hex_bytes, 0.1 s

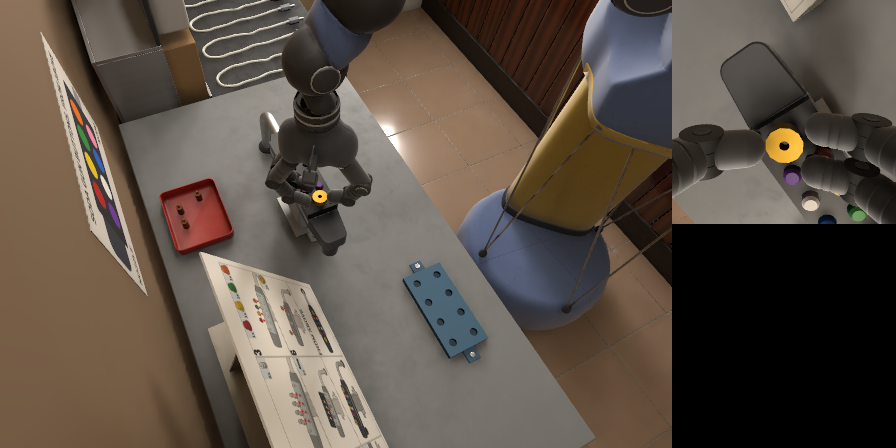R 8 610 403, 5 100 -5, -98 6 18, 23, tips 0 -23 158, 15 22 160, -15 22 160. Base. Camera 769, 5 86 50, 100 -6 0

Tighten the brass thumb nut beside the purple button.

7FB808803800800800D89800800800800800800800800800800800800
